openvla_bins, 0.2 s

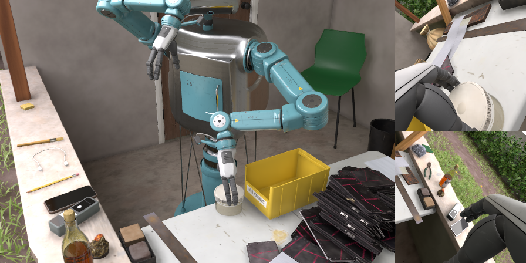R -99 -194 1249, 3 89 45, -56 39 -73, 96, tips 15 -12 123, 21 106 124, 4 106 125. L 98 192 1245, 11 87 47, -13 -46 88, 90, tips 16 5 125, 21 -98 125, 4 -101 126. Camera 816, -1 -89 -46

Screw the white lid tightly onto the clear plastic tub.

130 152 137 119 134 110 255 128 128 128 128 128 128 128 128 128 129 129 129 125 122 139 207 128 132 128 128 125 128 128 127 128
